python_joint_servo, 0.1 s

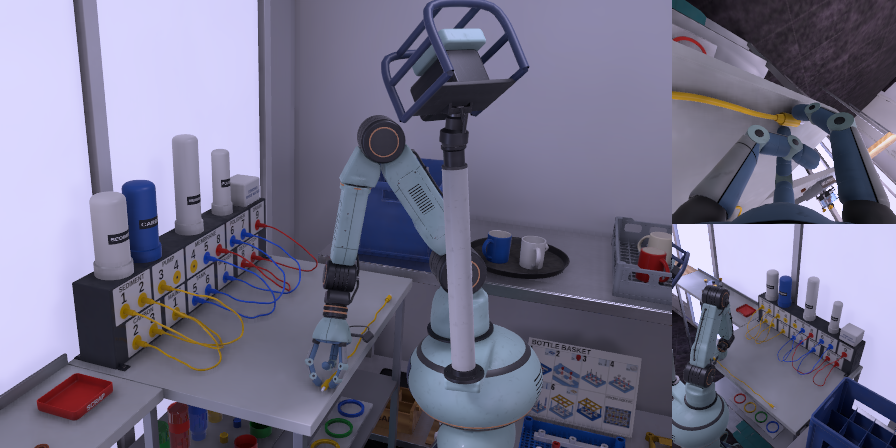R joints -27 20 145 91 24 -155, 220 247 12, -7 47 -88, -2 88 47, 29, tips 0 28 103, 17 10 147, -17 10 147. Torso joints 286. Base. Camera -283 1545 889, 33 -88 -33, -93 -36 2
arm.servo_j([-0.463, 0.354, 2.525, 1.582, 0.413, -2.709])
arm.gripper.move(0.029)
arm.move_thumb(0.000, 0.028, 0.103)
arm.move_index(0.017, 0.010, 0.147)
arm.move_middle(-0.017, 0.010, 0.147)
torso.move(0.286)
base.move(0.000, 0.000, 0.000)

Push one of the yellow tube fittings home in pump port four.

arm.servo_j([-0.463, 0.355, 2.525, 1.581, 0.413, -2.708])
arm.gripper.move(0.009)
arm.move_thumb(0.000, 0.028, 0.102)
arm.move_index(0.000, 0.000, 0.140)
arm.move_middle(0.000, 0.000, 0.140)
